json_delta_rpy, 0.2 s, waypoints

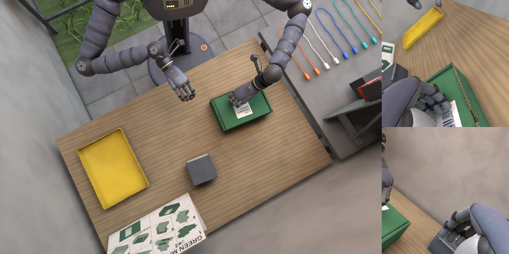R 477 -28 191, 52 25 -82, 74 36 57, 34, tips 14 22 124, 21 72 126, 4 72 126, -13 71 122, -27 74 110. L 511 199 93, 1 -2 -100, -27 96 -2, 35, tips 16 -22 124, 21 -71 125, 4 -72 125, -12 -72 121, -27 -73 109. Base. Camera 775 -76 1174, -15 3 -99, 20 98 0

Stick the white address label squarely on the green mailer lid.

{"right": {"position": {"x": 0.7, "y": 0.6, "z": -1.7}, "grip": 0.35, "thumb": {"thumb_x": 0.1, "thumb_y": -0.2, "thumb_z": 0.0}, "index": {"index_x": 0.0, "index_y": 0.1, "index_z": 0.0}, "little": {"little_x": 0.0, "little_y": 0.1, "little_z": 0.0}}, "left": {"position": {"x": 0.0, "y": 0.0, "z": 20.0}, "rotation": {"roll": 0.0, "pitch": 0.2, "yaw": -0.1}, "grip": 0.35, "thumb": {"thumb_x": -0.9, "thumb_y": -0.7, "thumb_z": 0.0}, "index": {"index_x": 0.0, "index_y": -0.1, "index_z": 0.0}, "middle": {"middle_x": 0.0, "middle_y": 0.5, "middle_z": -0.6}, "little": {"little_x": 0.0, "little_y": 0.1, "little_z": 0.0}}}
